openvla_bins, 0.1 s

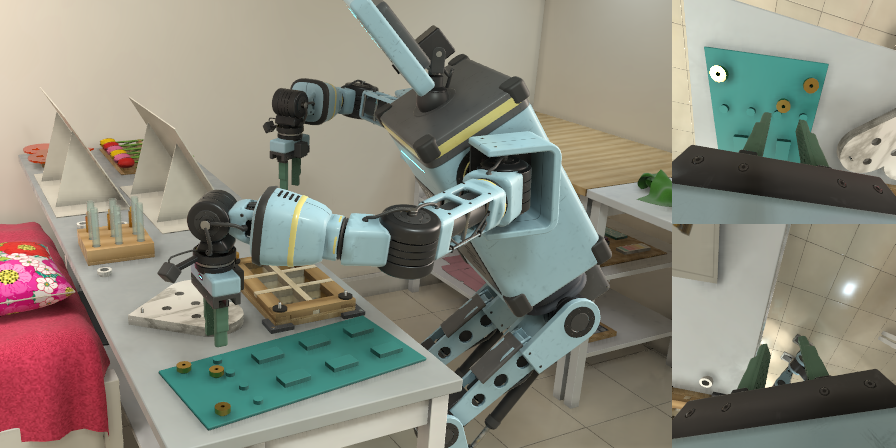R -119 -106 2109, -2 94 34, 54 -28 79, 40. L -200 182 1365, -3 94 34, -46 -32 83, 35. Base. Camera 727, 3 -94 -34

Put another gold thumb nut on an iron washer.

128 128 128 128 128 128 92 128 128 128 128 128 128 82 128 128 128
